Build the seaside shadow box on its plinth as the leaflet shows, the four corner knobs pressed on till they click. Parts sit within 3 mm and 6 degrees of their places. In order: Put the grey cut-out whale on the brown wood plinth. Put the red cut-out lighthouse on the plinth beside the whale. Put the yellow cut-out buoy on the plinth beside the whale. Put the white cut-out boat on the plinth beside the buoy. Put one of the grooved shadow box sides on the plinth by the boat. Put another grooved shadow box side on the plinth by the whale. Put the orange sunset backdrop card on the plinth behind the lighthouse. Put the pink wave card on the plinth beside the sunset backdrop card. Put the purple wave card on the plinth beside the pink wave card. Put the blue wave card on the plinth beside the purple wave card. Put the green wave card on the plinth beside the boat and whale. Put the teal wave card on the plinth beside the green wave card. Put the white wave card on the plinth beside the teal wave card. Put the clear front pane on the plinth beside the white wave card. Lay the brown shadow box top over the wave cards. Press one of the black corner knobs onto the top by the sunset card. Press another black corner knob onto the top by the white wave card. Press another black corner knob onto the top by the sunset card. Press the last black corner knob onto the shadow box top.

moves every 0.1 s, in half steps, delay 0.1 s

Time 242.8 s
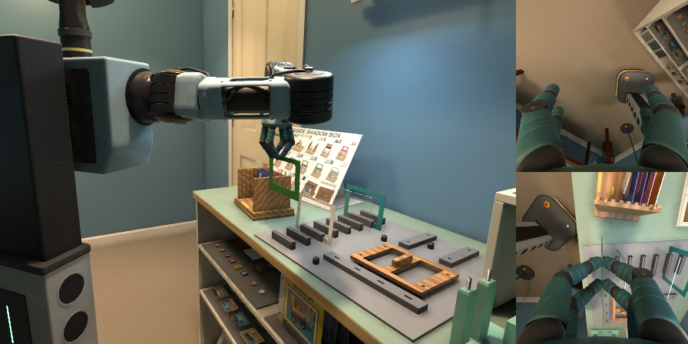C512 R514535488500600500587500549000t519494630i519507631m481507630r481494631e525497414 L329516555500600500594500466112t519566631i519434631m481434631r481566631e286481494

R475460632501510498500
R467476634501510498500e478494644 Le502498500
R461488635502510500500e467482634
R458494630503508497500e460476619
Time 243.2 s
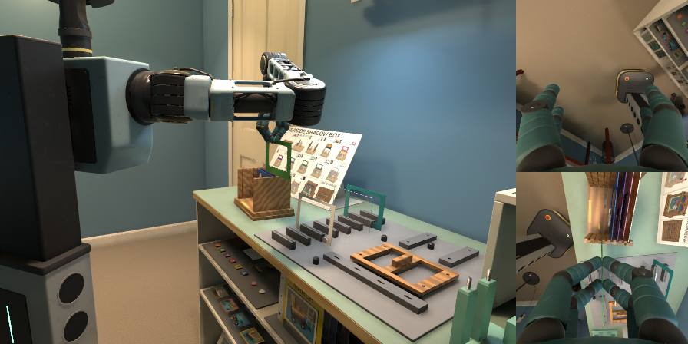C512 R510527513499600499590501543000t519494630i519507631m481507630r481494631e523498445 L329516555500600500594500466112t519566631i519434631m481434631r481566631e286481494

R458498620503508497500
R462500598503508497500
R467500574
R479500547
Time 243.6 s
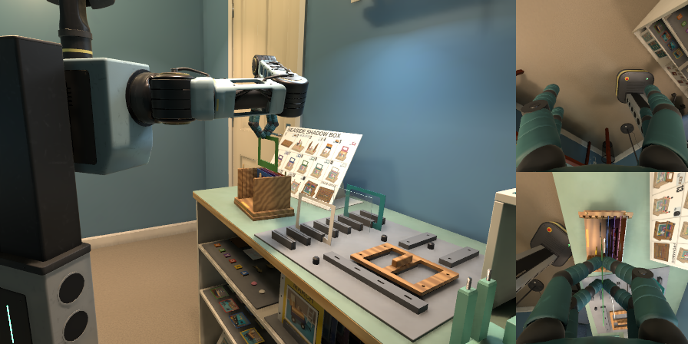C512 R504527531500600499592500540000t519494630i519507631m481507630r481494631e517495459 L329516555500600500594500466112t519566631i519434631m481434631r481566631e286481494

R488500526
hold
hold
hold
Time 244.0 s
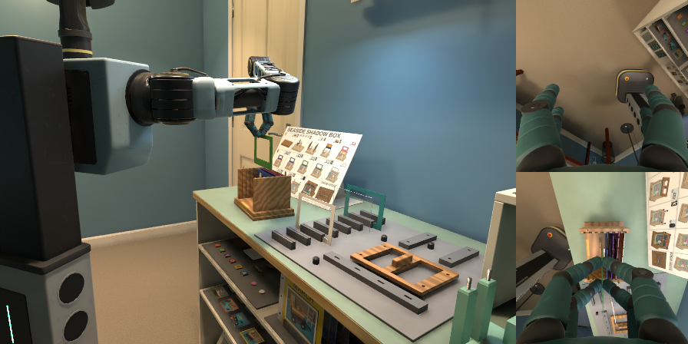C512 R501527538500600500592500538000t519494630i519507631m481507630r481494631e514495465 L329516555500600500594500466112t519566631i519434631m481434631r481566631e286481494

R500500498
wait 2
R500504500498502500500
R499510504496502499500
R496518509493502498500
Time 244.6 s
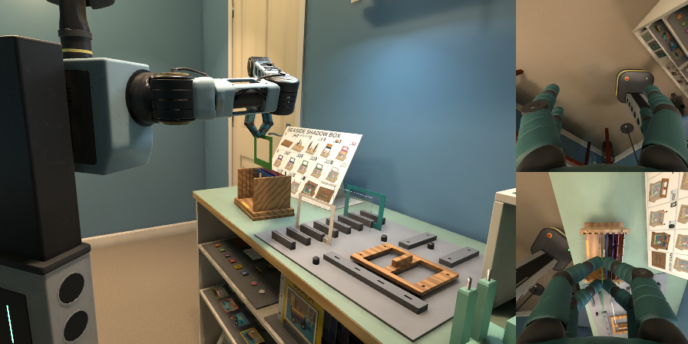C512 R501528538500600500593500538000t519494630i519507631m481507630r481494631e513495466 L329516555500600500594500466112t519566631i519434631m481434631r481566631e286481494

R495522512493502498500
R493524512493502498500
R496520509
R498516507498500499500
